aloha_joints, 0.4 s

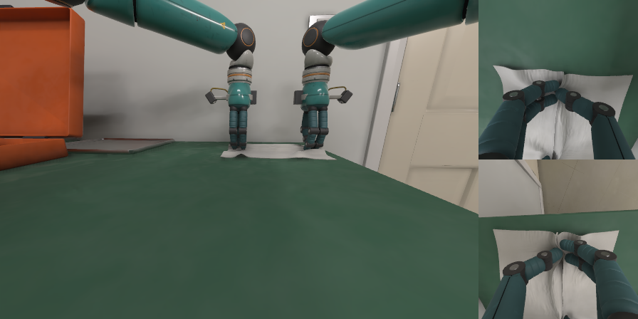R joints 114 36 -75 58 93 -93 -142, 627 -76 916, 0 -1 -100, -99 -14 0, 0, tips 0 -2 139, 12 10 143, -12 17 143. L joints 122 45 -92 70 -73 84 57, 601 103 916, -1 1 -100, 99 14 -1, 0, tips 0 5 140, 12 -7 143, -12 -8 143. Torso joints 404. Base. Head 12 14. Camera 190 19 982, 95 19 -25, 20 -98 0
[2.124, 0.790, -1.600, 1.229, -1.276, 1.458, 0.995, 0.00, 0.000, 0.005, 0.140, 0.012, -0.007, 0.143, -0.012, -0.008, 0.143, 1.994, 0.630, -1.302, 1.005, 1.626, -1.629, -2.473, 0.00, 0.000, -0.002, 0.139, 0.012, 0.010, 0.143, -0.012, 0.017, 0.143, 0.404, 0.000, 0.000, 0.000, 0.202, 0.248]

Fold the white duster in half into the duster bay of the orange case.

[2.122, 0.786, -1.600, 1.222, -1.276, 1.458, 0.991, 0.02, 0.000, 0.010, 0.144, 0.012, -0.008, 0.145, -0.012, -0.010, 0.146, 1.993, 0.626, -1.303, 0.998, 1.624, -1.626, -2.477, 0.00, 0.000, -0.005, 0.143, 0.012, 0.006, 0.145, -0.012, 0.019, 0.145, 0.404, 0.000, 0.000, 0.000, 0.202, 0.248]
